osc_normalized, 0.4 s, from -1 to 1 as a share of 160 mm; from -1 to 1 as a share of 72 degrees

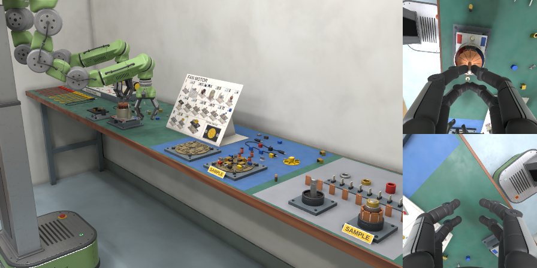R 444 -359 108, -1 0 -100, -78 62 1, 34, tips 19 -25 147, 18 25 147, -18 25 147, -18 -25 147. L 472 -100 156, 1 -1 -100, 100 9 1, 1, tips 19 8 146, 18 -10 146, -18 -5 145, -18 5 145. Base. Camera -586 -2053 641, 60 74 -30, 78 -63 -2

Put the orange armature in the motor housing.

[0.000, 0.000, 0.000, 0.000, 0.000, 0.000, 0.46, 0.000, 0.000, 0.000, 0.000, 0.000, 0.000, 0.000, 0.000, 0.000, 0.000, 0.000, 0.000, 0.004, 0.004, -0.133, 0.000, 0.000, 0.000, 1.00, 0.000, 0.000, 0.000, 0.000, 0.000, 0.000, 0.000, 0.000, 0.000, 0.000, 0.000, 0.000, 0.000, 0.000, 0.000]
